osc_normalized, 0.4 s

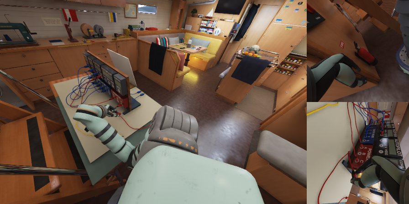R 347 -409 950, -51 -43 -74, 65 -76 0, 2, tips 12 28 104, 14 49 106, 6 38 53. L 130 339 537, 0 0 -100, -99 17 0, 13, tips 13 -21 105, 13 -57 105, 5 -37 62. Base. Head -72 40. Camera 62 -80 1416, 17 -73 -66, -95 -30 8

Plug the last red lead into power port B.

[0.390, 0.028, 0.047, -0.003, -0.005, 0.225, 1.00, 0.007, 0.025, -0.007, 0.009, -0.029, -0.012, 0.000, 0.000, 0.000, 0.000, 0.000, 0.000, 0.000, 0.000, 0.000, 0.68, 0.000, 0.000, 0.000, 0.000, 0.000, 0.000, 0.000, 0.000, 0.000, 0.000, 0.000, 0.000, 0.000, 0.000]
